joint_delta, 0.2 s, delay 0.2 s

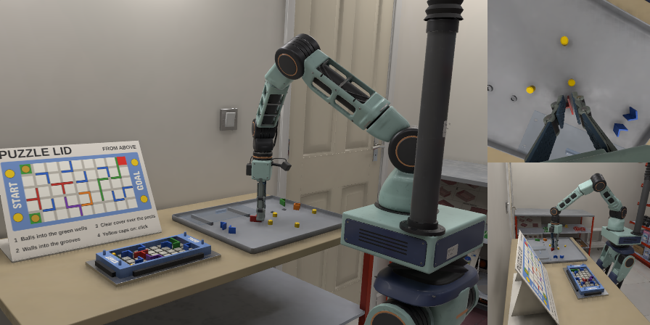R joints -29 50 -42 99 43 48 107, 542 -12 35, 0 -1 -100, -65 76 -1, 18. Torso joints 422. Base. Camera -516 1041 459, 73 -67 -17, -67 -74 3

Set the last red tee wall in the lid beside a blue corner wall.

R501501501500501498499482 B500500500
